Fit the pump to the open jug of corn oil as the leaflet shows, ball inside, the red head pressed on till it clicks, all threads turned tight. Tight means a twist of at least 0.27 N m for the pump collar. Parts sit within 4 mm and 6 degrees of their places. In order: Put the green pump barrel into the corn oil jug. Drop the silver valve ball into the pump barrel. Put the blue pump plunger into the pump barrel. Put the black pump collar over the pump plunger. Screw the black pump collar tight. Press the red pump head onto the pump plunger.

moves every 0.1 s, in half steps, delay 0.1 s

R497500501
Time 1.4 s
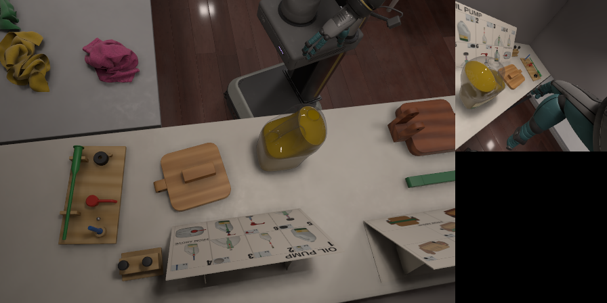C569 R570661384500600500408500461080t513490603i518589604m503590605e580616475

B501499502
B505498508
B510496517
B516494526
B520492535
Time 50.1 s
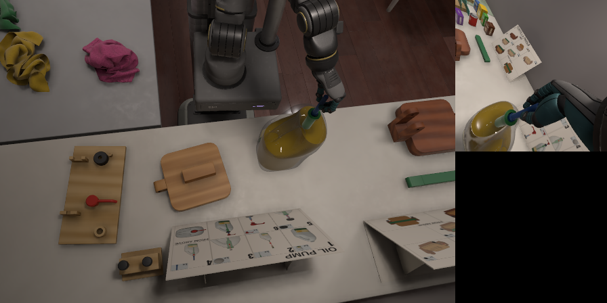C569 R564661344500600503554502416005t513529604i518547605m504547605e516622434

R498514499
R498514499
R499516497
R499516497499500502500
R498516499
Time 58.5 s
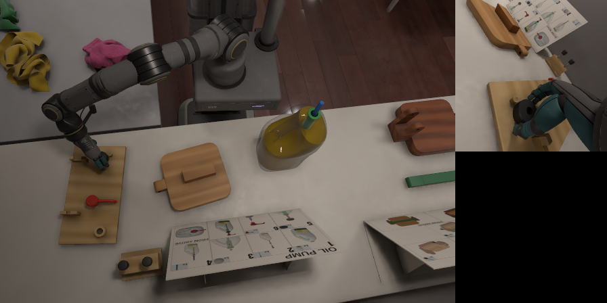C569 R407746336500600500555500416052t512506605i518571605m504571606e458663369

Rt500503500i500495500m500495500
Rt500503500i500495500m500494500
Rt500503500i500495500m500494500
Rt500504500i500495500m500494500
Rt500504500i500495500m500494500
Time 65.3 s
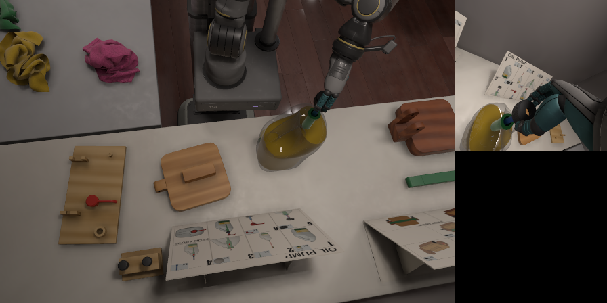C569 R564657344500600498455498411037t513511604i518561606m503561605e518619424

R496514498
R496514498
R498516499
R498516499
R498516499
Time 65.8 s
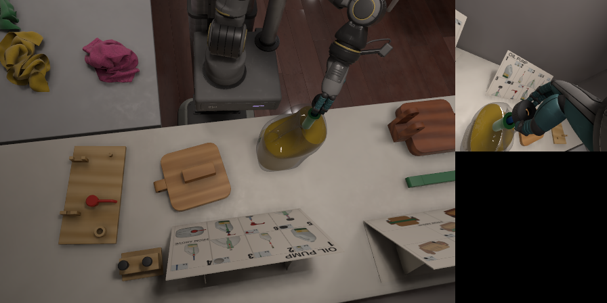C569 R564660344501600497455498411037t513511604i518561606m503561605e518619425

R498514499
R498514499
R498514499
R497514496
R497514496t500518497i499488497
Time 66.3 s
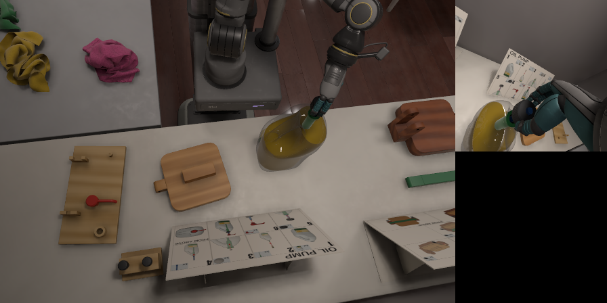C569 R564664344501600497455498411037t513511604i518561606m503561605e518619426

R497514496
R498516499
R498516499
R498516499
R498514499
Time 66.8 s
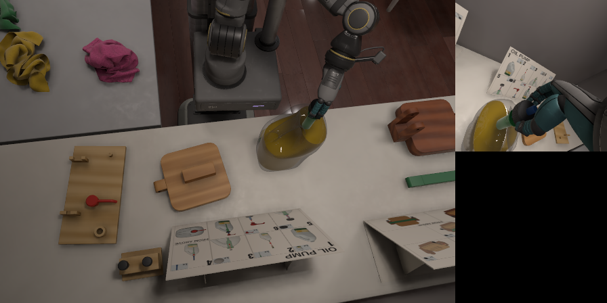C569 R564667344501600497455498411036t512511604i518561605m503561605e518620426

R498514499
R498514499
R498514499
R499516497
R499516497
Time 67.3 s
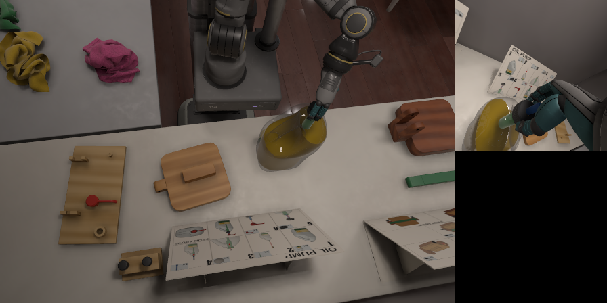C569 R564670344501600497455498411036t512511604i518561605m503561605e518620426

R499516497
R498514499
R498512499
hold
hold
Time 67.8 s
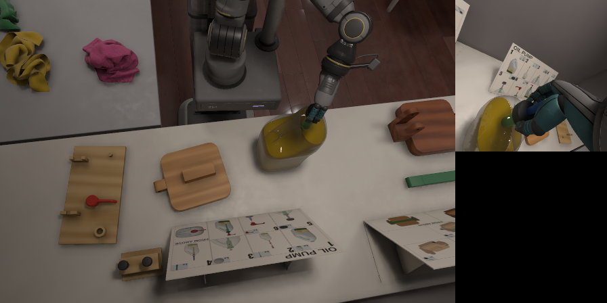C569 R564673344501600497455498411036t512511604i518561605m503561605e518619426

hold
R496504498501520498500
R496504498500542500500
R496506498500564500500e524492440
R496504500500576500500e530494430
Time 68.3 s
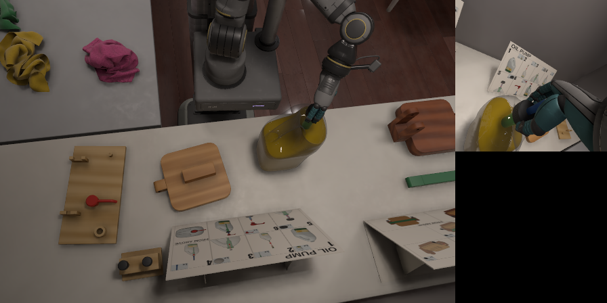C569 R564673344501600497448498415036t511511604i518561605m503561605e519619424

R496502500500582500500t503518497m501494499e560508458
R495500502501596498500
R496504503500610500500
R497504501502624501500
R499506502502628501500
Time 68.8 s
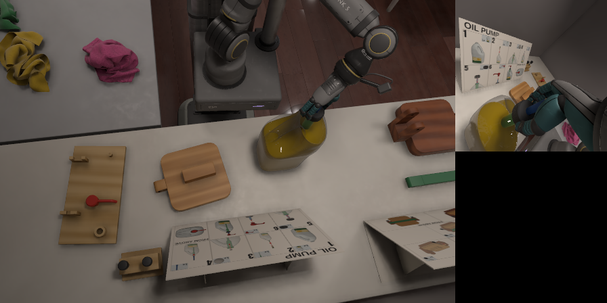C569 R563673344500600497409498458037t512511604i518561605m504561606e533622416

R499504502503608499500e584552443
R500504500503580499500
R500504500501546498500
hold
R498502499500508500500
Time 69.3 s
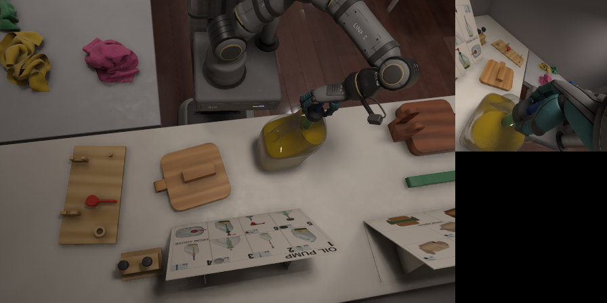C569 R563673345498600499403498526036t512512604i518561605m504561606e550632408

hold
hold
hold
R498500499500500500500
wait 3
Rt502512499i499492498m500495499
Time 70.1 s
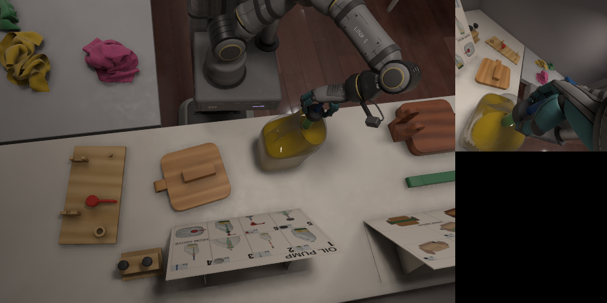C569 R563673345497600499405498530036t512512604i518561605m504561606e551632407

Rt501504500i500498500m500499500
Rt500499500i500501500m500501500
Rt500499500i500501500m500502500
Rt500498500i500502500m500502500
Rt500498500i500502500m500502500
Rt500494500i500508500m500508500
Ri500509500m500509499
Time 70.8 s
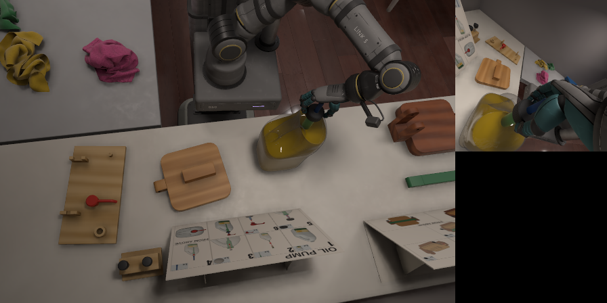C569 R563673345497600499405498530042t512509604i518564605m504564606e551632407

Rt501498500i500507500
hold
R496498498500494500500
R499500497500474500500t500501500
R499502497501448498500
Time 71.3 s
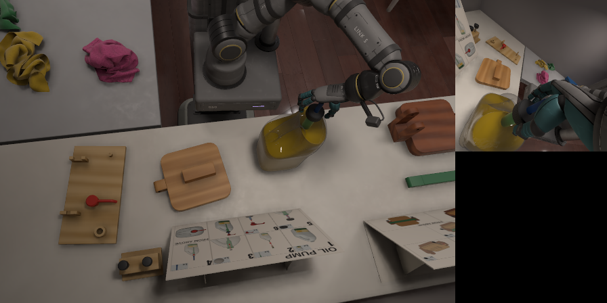C569 R563673345497600499404498529054t513506604i518572605m504572605e550632407

R499502497501412498500e438458546
R499500497501388498500
R499498497500386500500
R499500497500396500500e382446515
R500500496498410499500
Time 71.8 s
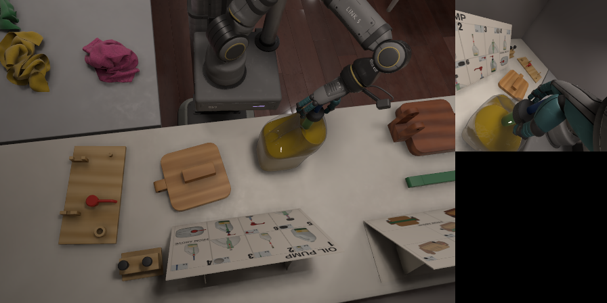C569 R563673344499600498403499475053t513506604i518572605m504573605e539624415

R502504496500412500500e404470509
R502506496500412500500e436488542
R503504499502408501500
R502498501500400500500
R500496500501384498500
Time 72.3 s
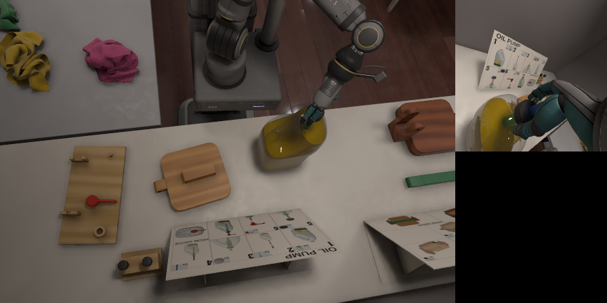C569 R564674344500600498437499422053t513506604i518572605m504573605e521619420

R500496500501368498500
R500496500501360498500
R501496498498356499500
R499498497498356499500
R499498497498354499500
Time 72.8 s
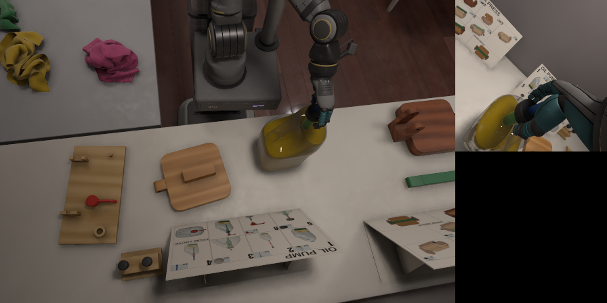C569 R565674345501600500519500402053t513506604i518572605m504573605e507620430

R499500497498354499500
R498500499498354499500
R498500499498354499500
R498498499500354500500
R499498497501354498500
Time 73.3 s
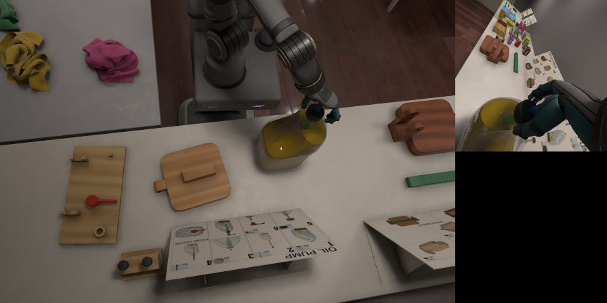C569 R565674345500600500593500463053t513506604i518572605m504573605e496618416

R499498497501354498500
R498498499499354497500
R496498500501354498500
R496498500500352500500
R496498500502352501500
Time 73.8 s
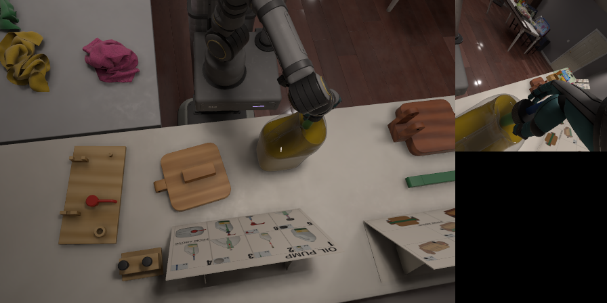C569 R565673345500600499581500558053t513506604i518572605m504573605e514617398

R496500500502352501500
R496500500502372501500
R496500498502404501500e531522464
R496500498502434501500e500514466
R496500498502452501500e472508460
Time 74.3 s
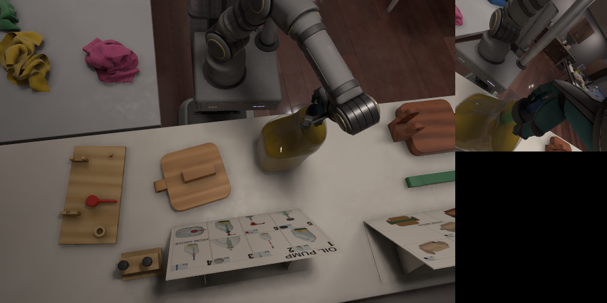C569 R565674345501600500501500600053t513506604i518572605m504573605e528623387

R496498498500468500500e466506463
R496496498500480500500
R498496499498490499500
hold
R498498499
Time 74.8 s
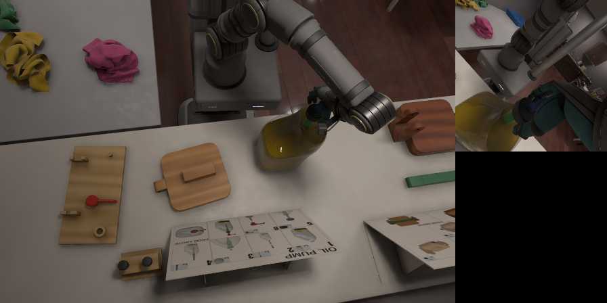C569 R564673345500600500478500598053t513506604i518572605m504573605e524625381

hold
hold
hold
hold
R497500501
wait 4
Re488502489
Re480504482
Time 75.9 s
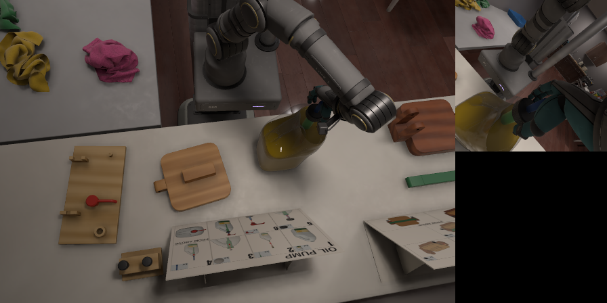C569 R564673345500600500477500597053t513506604i518572605m504573605e524625381

Re472506476
Re470506472
Re469508469
Re468512467
Re467516464
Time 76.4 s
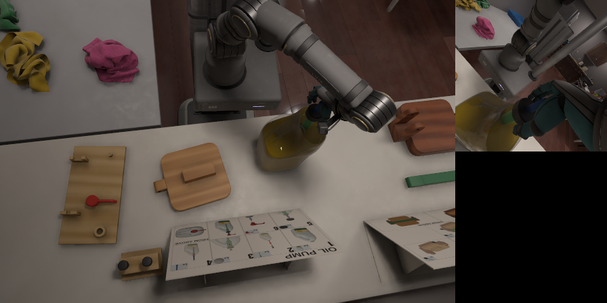C569 R564673345500600500477500597053t513506604i518572605m504573605e519625377

Re467520461
Re464524457
Re464528453
Re465534451
Rt500504500i500497500m500497500e469538453
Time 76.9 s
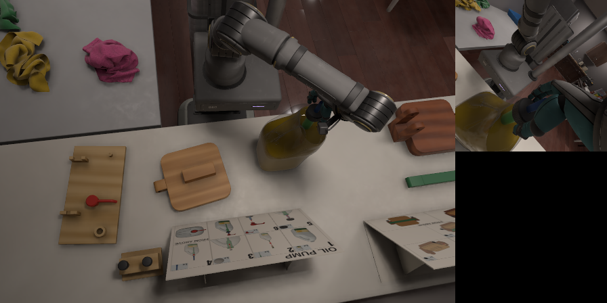C569 R564673345500600500477500597053t513506604i518572605m504573605e512629369

R497496501t500505500i500496500m500495500
R497494501t500505500i500496500
Rt500505500i500495500m500495500
R499496502502504501500t500504500i500495500m500495500
R500498500502522501500t500499500i500495500m500495500
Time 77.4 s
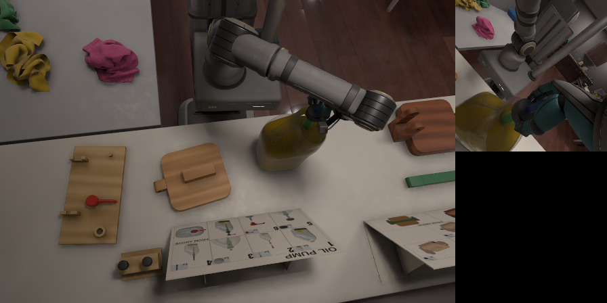C569 R564673345500600499478501597043t513511604i518567606m504567605e508634363

R500498500500546500500i500495500m500495500
R498500499500580500500t500499500i500495500m500495500
R498500499500606500500i500499500m500495500
R498500499500624500500m500498500e442448580
R499498497500628500500t501512499i499493498m500498499
